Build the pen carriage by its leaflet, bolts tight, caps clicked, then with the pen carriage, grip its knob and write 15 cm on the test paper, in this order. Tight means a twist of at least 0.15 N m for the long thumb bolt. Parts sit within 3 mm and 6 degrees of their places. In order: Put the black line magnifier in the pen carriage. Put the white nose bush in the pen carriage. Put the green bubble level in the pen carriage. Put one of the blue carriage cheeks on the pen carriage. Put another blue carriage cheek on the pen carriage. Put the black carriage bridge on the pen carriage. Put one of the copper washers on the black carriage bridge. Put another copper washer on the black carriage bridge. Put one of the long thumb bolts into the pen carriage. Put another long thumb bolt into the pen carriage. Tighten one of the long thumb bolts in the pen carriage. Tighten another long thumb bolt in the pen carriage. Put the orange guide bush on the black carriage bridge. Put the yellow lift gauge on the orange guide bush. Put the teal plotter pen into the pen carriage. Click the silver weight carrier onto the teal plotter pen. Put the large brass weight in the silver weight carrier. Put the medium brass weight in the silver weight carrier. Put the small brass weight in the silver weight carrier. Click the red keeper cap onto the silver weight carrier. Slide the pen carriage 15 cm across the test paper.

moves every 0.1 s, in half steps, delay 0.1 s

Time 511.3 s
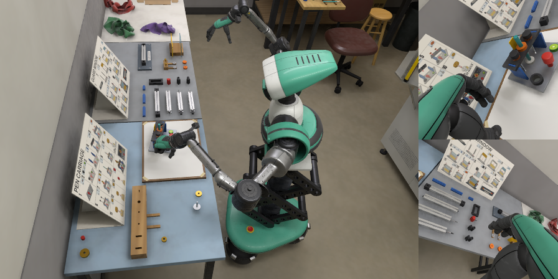C547 R529739656500600500401500512096t515488623i521606624m504606625r487607622l472604602e614749659 L469790492493600502582507444039t515480624i524426625m506426625r490460566l478461559e549754418

L557522397500524497500t500501500i500499500m500499500
L563526402500526497500m500499500
L567526406500526497500t500501500i500499500m500499500
L570528409500524497500m500499500
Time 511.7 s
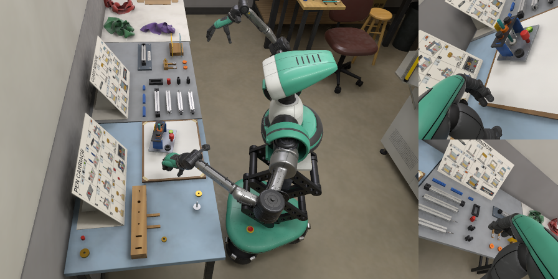C547 R529739656500600500401500512096t515488623i521606624m504606625r487607622l472604602e614749659 L483795470495600504570506428041t515481624i524425625m506425625r490460566l478461559e573753406

L574532411500524497500t500502500i500499500m500499500
L575534413500526497500e586490484
L571532419500526497500i500499500m500499500
L561528430500524497500
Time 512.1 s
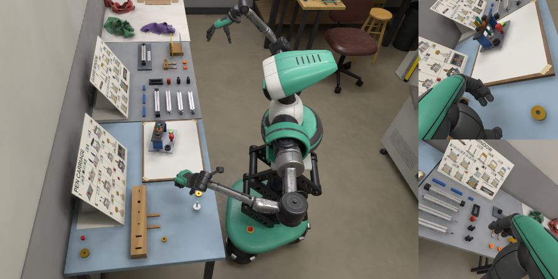C547 R529739656500600500401500512096t515488623i521606624m504606625r487607622l472604602e614749659 L496800455496600504558506419044t515483624i524424625m506424625r490460566l478461559e587751404

L546526446500518497500
L531522463500512497500
L519516479
L508508491
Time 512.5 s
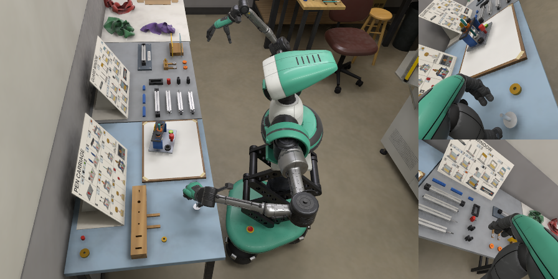C547 R529739656500600500401500512096t515488623i521606624m504606625r487607622l472604602e614749659 L505805445497600505548506413045t515483624i524423625m506423626r490460566l478461559e597750403

hold
L500500500
hold
L501502502
L504510505
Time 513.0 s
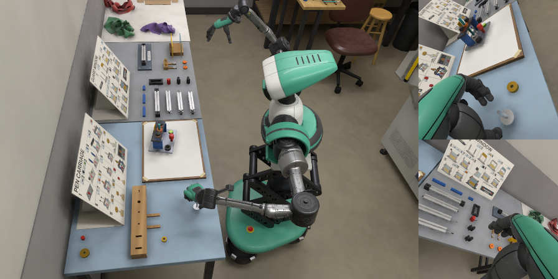C547 R529739656500600500401500512096t515488623i521606624m504606625r487607622l472604602e614749659 L506806444498600505548506413045t515483624i524423625m506423626r490460566l478461559e597750403

L505520509
L505528509
L502532506
L501534502
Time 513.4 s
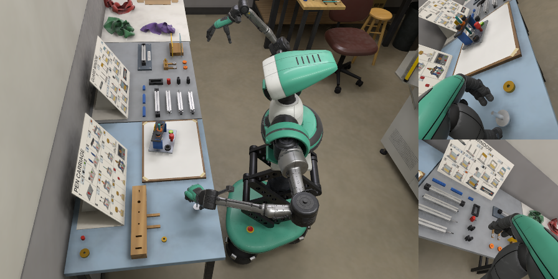C547 R529739656500600500401500512096t515488623i521606624m504606625r487607622l472604602e614749659 L506811446498600505548506413045t515483624i524423625m506423626r490460566l478461559e596750403

L500534500
L498534501
L498534501
L501532502
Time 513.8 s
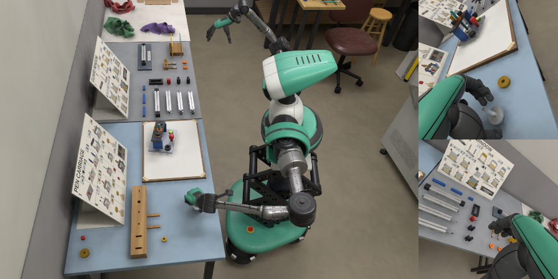C547 R529739656500600500401500512096t515488623i521606624m504606625r487607622l472604602e614749659 L506817446498600505548506413045t515483624i524423625m506423626r490460566l478461559e595750403

L501526502
L500514500
L500506500
hold
